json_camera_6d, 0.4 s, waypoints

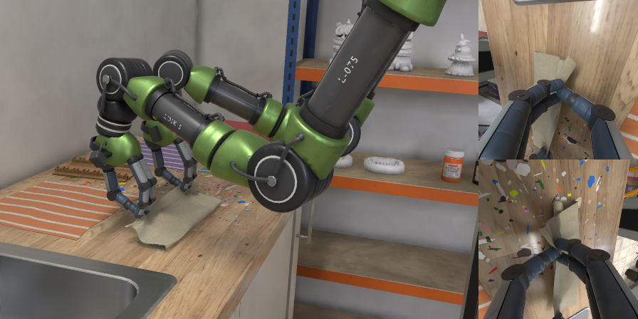R -118 49 1160, 34 93 13, 89 -28 -36, 0, tips 0 -7 145, 12 4 147, -12 4 147. L -182 88 1011, 35 93 13, -89 28 36, 0, tips 0 7 145, 12 -1 146, -12 -3 147. Base. Camera 1330, 5 -96 -27
{"right": {"position": [-0.118, 0.049, 1.160], "rotation": [0.296, -0.241, 0.924, 0.891, -0.278, -0.358], "gripper": 0.000, "thumb": [0.000, -0.007, 0.145], "index": [0.012, 0.004, 0.147], "middle": [-0.012, 0.004, 0.147]}, "left": {"position": [-0.182, 0.088, 1.011], "rotation": [-0.294, 0.243, -0.924, -0.891, 0.281, 0.357], "gripper": 0.000, "thumb": [0.000, 0.007, 0.145], "index": [0.012, -0.001, 0.146], "middle": [-0.012, -0.003, 0.147]}, "base": [0.000, 0.000, 0.000]}

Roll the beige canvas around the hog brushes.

{"right": {"position": [-0.128, 0.066, 1.168], "rotation": [0.295, -0.239, 0.925, 0.872, -0.328, -0.363], "gripper": 0.000, "thumb": [0.000, 0.013, 0.135], "index": [0.012, -0.012, 0.139], "middle": [-0.012, -0.013, 0.139]}, "left": {"position": [-0.192, 0.105, 1.018], "rotation": [-0.295, 0.246, -0.923, -0.873, 0.323, 0.365], "gripper": 0.000, "thumb": [0.000, -0.012, 0.135], "index": [0.012, 0.011, 0.140], "middle": [-0.012, 0.012, 0.139]}, "base": [0.000, 0.000, 0.000]}
